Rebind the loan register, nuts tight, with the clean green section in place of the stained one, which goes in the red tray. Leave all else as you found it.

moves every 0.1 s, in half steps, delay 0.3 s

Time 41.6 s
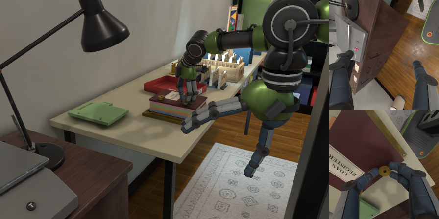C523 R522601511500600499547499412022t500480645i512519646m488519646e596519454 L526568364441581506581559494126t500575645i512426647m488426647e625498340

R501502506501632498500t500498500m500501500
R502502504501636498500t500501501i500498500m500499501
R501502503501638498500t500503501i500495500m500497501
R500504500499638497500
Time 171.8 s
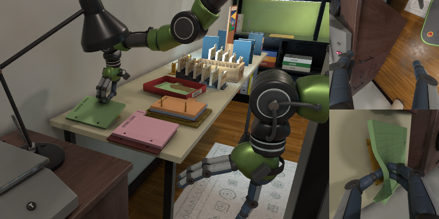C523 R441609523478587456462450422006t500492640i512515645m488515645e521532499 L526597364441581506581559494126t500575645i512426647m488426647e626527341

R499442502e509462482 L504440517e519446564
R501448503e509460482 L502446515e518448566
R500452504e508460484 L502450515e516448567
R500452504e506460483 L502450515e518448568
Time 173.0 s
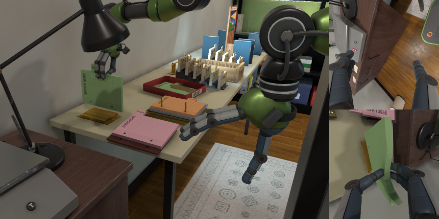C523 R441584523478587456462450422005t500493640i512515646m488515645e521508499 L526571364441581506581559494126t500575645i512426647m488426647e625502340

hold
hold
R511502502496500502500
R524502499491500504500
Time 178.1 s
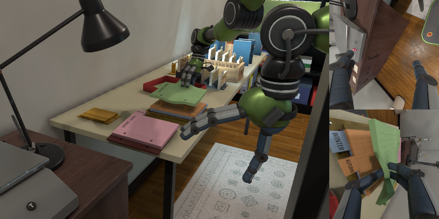C523 R524598541463557426475418449005t500493640i512515646m488515645e563521501 L526571364441581506581559494126t500575645i512426647m488426647e625501340

hold
R501508510
R500512507
R498518506
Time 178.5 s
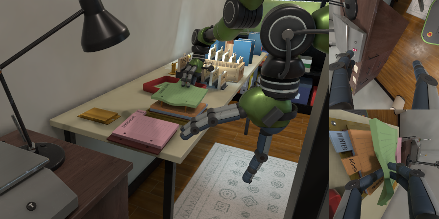C523 R525598542463557426475418449006t500493640i512515646m488515645e563521503 L526571364441581506581559494126t500575645i512426647m488426647e625501340

R498522503507500497500
R498522503511500493500
R499524502518500490500
R499526502521500490500
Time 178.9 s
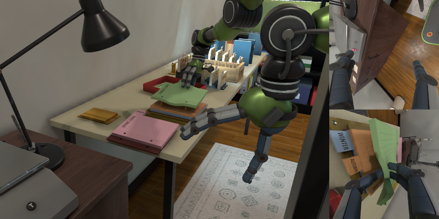C523 R525599542463557426475418449006t500493640i512515646m488515645e563520504 L526571364441581506581559494126t500575645i512426647m488426647e625501340

R499528502520500491500
R500530504517500492500
R500528504514500492500
R500526504511500493500
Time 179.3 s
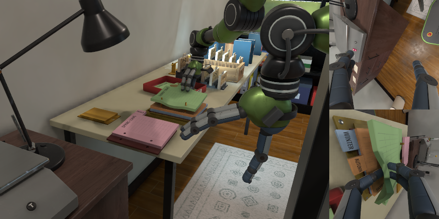C523 R525603542467567433470425441006t500493640i512515646m488515645e563522499 L526571364441581506581559494126t500575645i512426647m488426647e625501340

R500520504
hold
R500508504
hold
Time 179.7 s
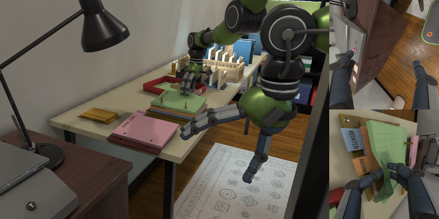C523 R525607542470573439467432434006t500493640i512515646m488515645e563523495 L526571364441581506581559494126t500575645i512426647m488426647e625501340

hold
R500504504502500501500t500507497i500492497m500490496
R500504507503500499500t500500501i500499500m500499500
R500502507t500499500i500501500m500502500
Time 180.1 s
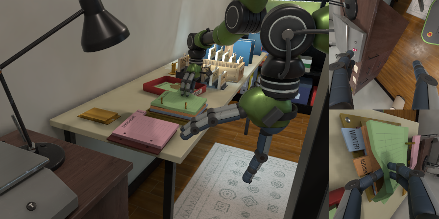C523 R525607542470574439467433434006t500493640i512515646m488515645e563523495 L526571364441581506581559494126t500575645i512426647m488426647e625501340

R502502508t500498500i500503500m500503500
R501500506501500498500t500497499i500504500m500503500
R503500507503500499500t500491501i500508500m500508500
R501500506504500498500t500486503i500508500
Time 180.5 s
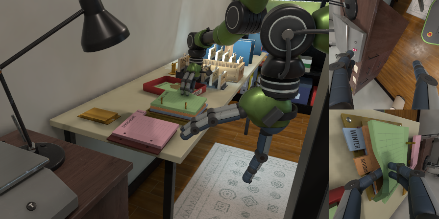C523 R525607543470575440467433433010t500490642i512517646m488517646e564523494 L526571364441581506581559494126t500575645i512426647m488426647e625501340

R502502508t500486504
R504502512t500491503m500503501
R507502519503500499500
R509502523504500498500i500500501
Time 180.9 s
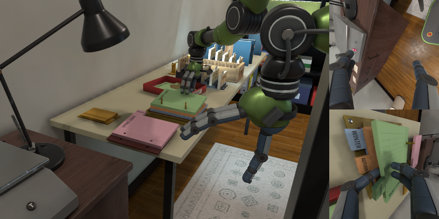C523 R525606543471576442466435432030t500477644i512525646m488524646e564524493 L526571364441581506581559494126t500575645i512426647m488426647e625501340

R510502525507500497500
R509496523508500495500t500499500
R505490518511500493500
R504480512517500492500
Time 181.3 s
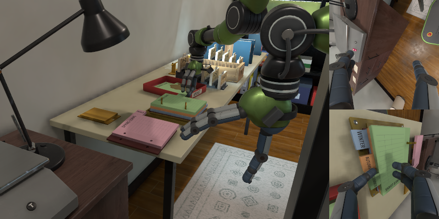C523 R527605546472578444465437431035t500474645i512526647m488526647e564524494 L526571364441581506581559494126t500575645i512426647m488426647e625501340

R500474507521500490500
R501476506521500490500
R501484503514500492500
R500494504509500496500
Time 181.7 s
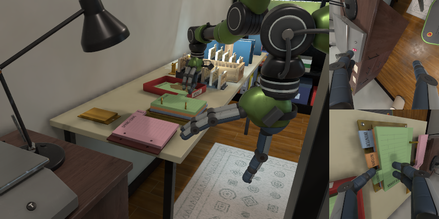C523 R528601549476584451462446425036t500473645i512526647m488526647e565525489 L526571364441581505581559494126t500575645i512426647m488426647e625501340

hold
hold
hold
R501506503
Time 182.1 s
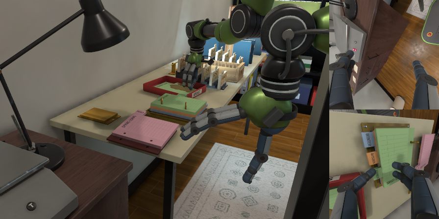C523 R528598549479588458461452421036t500473645i512526647m488526647e566525486 L526571364441581506581559494126t500575645i512426647m488426647e625501340

hold
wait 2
R501506503
hold
hold
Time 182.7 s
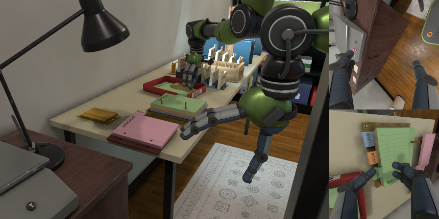C523 R528598549479588458461453421036t500473645i512526647m488526647e566525485 L526571364441581506581559494126t500575645i512426647m488426647e625501340

R495502492t500492501i500509500m500508500
R488498481t500483501i500517500m500517500
R476490459t500481500i500519500m500519500
R464482437
R452476415
R443474400
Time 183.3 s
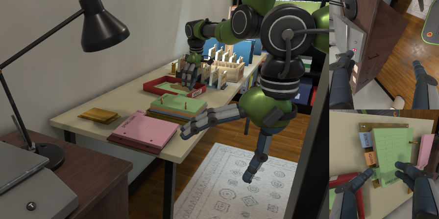C523 R527598546479588458461453421056t500463646i512535647m488535647e566526484 L526571364441581505581559494126t500575645i512426647m488426647e625501340

R438476392
R438478389
R439482388498500499500
R439486388500498500500
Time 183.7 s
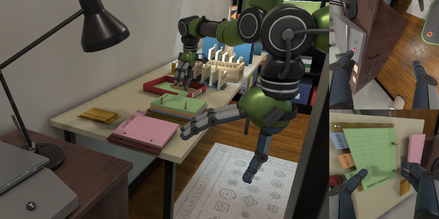C523 R517592528479588458461453421075t500453645i512545647m488545647e571527472 L526571364441581505581559494126t500575645i512426647m488426647e625501340

R437490387500498500500
R438494389500498500500
R442498397501500498500
R449502408
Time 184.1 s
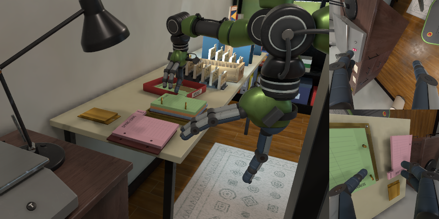C523 R507589511480589459461454420075t500453645i512545647m488545647e575527468 L526571364441581505581559494126t500575645i512426647m488426647e625501340

R462504433500500500500
R474504455
hold
R494502494
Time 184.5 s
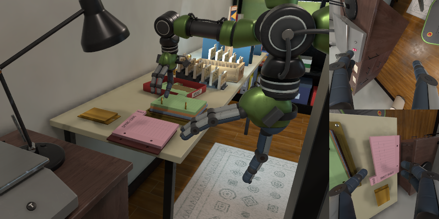C523 R497588492481590460460456419075t500453645i512545647m488545647e578527467 L526571364441581506581559494126t500575645i512426647m488426647e625501340

hold
R498502503500498500500
hold
hold
hold
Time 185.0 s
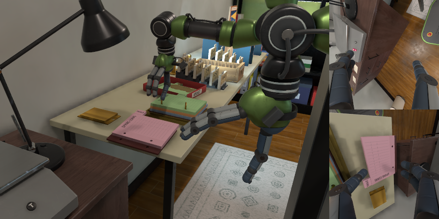C523 R495588488481590460461455420075t500453645i512545647m488545647e579527468 L526571364441581506581559494126t500575645i512426647m488426647e625501340

R501504503
hold
hold
R501502503
hold
R498502503
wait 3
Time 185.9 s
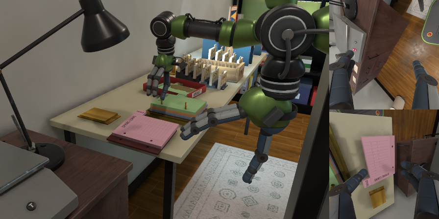C523 R495588488481590460461456419075t500453645i512545647m488545647e578527468 L526571364441581506581559494126t500575645i512426647m488426647e625501340

R501512503503500499500t500509500i500492500m500492500
R498524503507500497500t500503500i500498500m500498500
R495548504513502494500t500512499i500491499m500491499
R491568506518502490500t500505500i500495500m500495500
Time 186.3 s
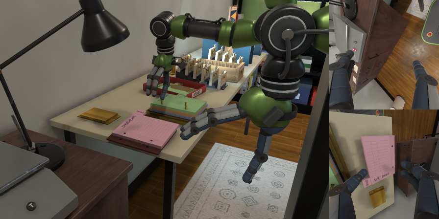C523 R495588488481590460461456419075t500453645i512545647m488545647e578527468 L526571364441581506581559494126t500575645i512426647m488426647e625501340

R490584508522502488500t500505500m500495500
R490588508524500489500t500502500i500498500m500498500
R491574506520500491500t500513498i500490499m500491499
R495558504513500494500t500502500i500497500m500497500
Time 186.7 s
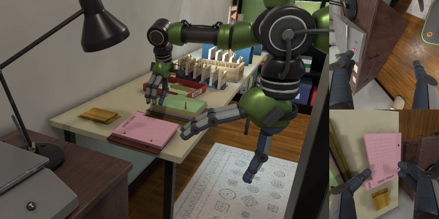C523 R494596489485593468459464416058t500463645i512538647m488538646e577527469 L526571364441581506581559494126t500575645i512426647m488426647e625501340

R498542503t500508499i500493499m500493499
R500536504t500495501i500502500m500502500
R501532503
R498528503t500499501i500500501m500500501
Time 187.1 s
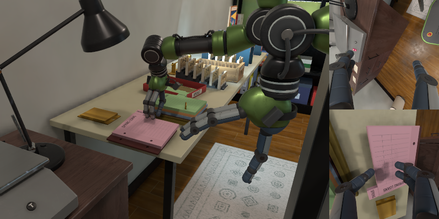C523 R493609489490597478457476413046t500469645i512532646m488532646e572527471 L526571364441581506581559494126t500575645i512426647m488426647e625501340

R499524502503500499500i500498500m500498500
R498520499504500498500t500504500i500496500m500496500
R499514497503500499500i500498500m500498500
R499510497t500511498i500491499m500492499
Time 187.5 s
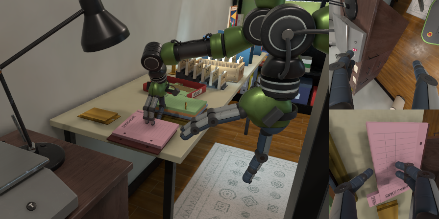C523 R493614490490597478457476413049t500467645i512532647m488533646e569527471 L526571364441581506581559494126t500575645i512426647m488426647e625501340

R499508497504500498500t500521494i500484497m500484497
R498506496509500494500t500527490i500479495m500479495
R498506496513500491500
R499506494514500492500t500521492i500481495m500482495
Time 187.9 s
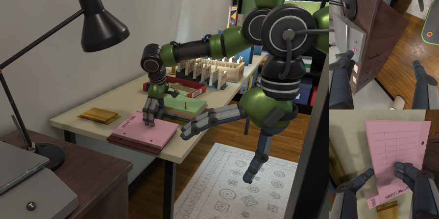C523 R492614489490597480457477413044t500470645i512530646m488530646e569527471 L526571364441581506581559494126t500575645i512426647m488426647e625501340

R499506497514500492500t500511496i500485496m500486496
R499504497514500492500t500509498m500487497
R501504498514500492500t500510497i500486496m500486496
R499504497514500492500t500511496
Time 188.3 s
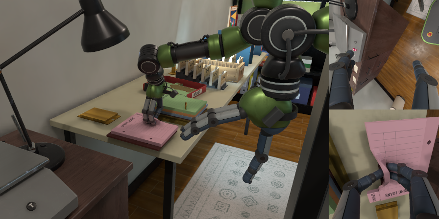C523 R492614488493599486457485411007t500492638i512515643m488516643e567527471 L526571364441581506581559494126t500575645i512426647m488426647e625501340

R501506498511500493500t500513495i500486496m500486496
R501506498i500486495m500486495
R503506499505502496500
R500506500t500514493i500485494m500485494
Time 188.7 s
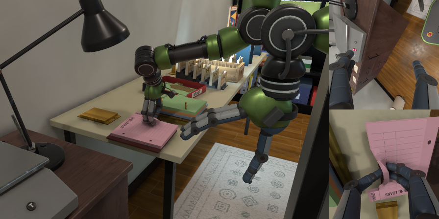C523 R491613487497600495456494410006t500491640i512514644m488515644e565527471 L526571364441581506581559494126t500575645i512426647m488426647e625501340

R500502500501500498500
R502498501497500501500
R502498501
hold
